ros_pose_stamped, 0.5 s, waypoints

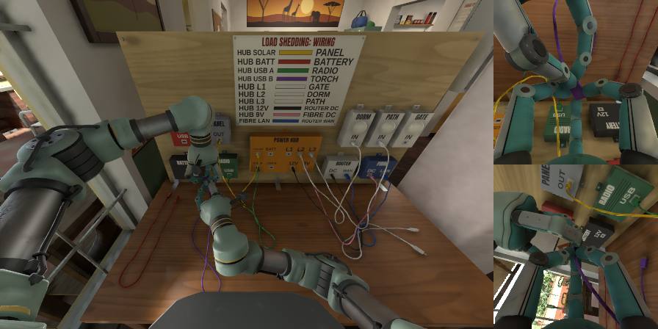R 516 133 225, 91 41 2, -5 17 -98, 1, tips 0 -10 145, 7 4 145, -6 4 144. L 550 142 221, 1 4 -100, -52 86 2, 17, tips 0 20 132, 13 -8 131, -13 -7 132. Base. Head 0 36. Camera 114 1 608, 81 0 -59, 0 -100 0
right_pose: {position: {x: 0.5164, y: 0.1332, z: 0.2252}, orientation: {x: -0.551, y: 0.430, z: -0.333, w: 0.633}}
right_gripper: {position: 0.0010}
right_thumb: {thumb_x: 0.0000, thumb_y: -0.0099, thumb_z: 0.1454}
right_index: {index_x: 0.0074, index_y: 0.0044, index_z: 0.1452}
right_middle: {middle_x: -0.0060, middle_y: 0.0036, middle_z: 0.1440}
left_pose: {position: {x: 0.5501, y: 0.1420, z: 0.2212}, orientation: {x: -0.268, y: 0.963, z: 0.016, w: 0.010}}
left_gripper: {position: 0.0171}
left_thumb: {thumb_x: 0.0000, thumb_y: 0.0197, thumb_z: 0.1325}
left_index: {index_x: 0.0131, index_y: -0.0084, index_z: 0.1314}
left_middle: {middle_x: -0.0126, middle_y: -0.0070, middle_z: 0.1317}
base: {forward: 0.0000, left: 0.0000, turn_left: 0.000}
head: {pan: 0.001, tilt: 0.628}

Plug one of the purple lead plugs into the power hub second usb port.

right_pose: {position: {x: 0.5200, y: 0.1351, z: 0.2256}, orientation: {x: -0.551, y: 0.430, z: -0.333, w: 0.633}}
right_gripper: {position: 0.0000}
right_thumb: {thumb_x: 0.0000, thumb_y: 0.0037, thumb_z: 0.1383}
right_index: {index_x: -0.0087, index_y: -0.0051, index_z: 0.1336}
right_middle: {middle_x: 0.0086, middle_y: -0.0049, middle_z: 0.1345}
left_pose: {position: {x: 0.5497, y: 0.1415, z: 0.2213}, orientation: {x: -0.268, y: 0.963, z: 0.015, w: 0.009}}
left_gripper: {position: 0.0018}
left_thumb: {thumb_x: 0.0000, thumb_y: 0.0115, thumb_z: 0.1275}
left_index: {index_x: 0.0120, index_y: -0.0015, index_z: 0.1284}
left_middle: {middle_x: -0.0121, middle_y: -0.0016, middle_z: 0.1302}
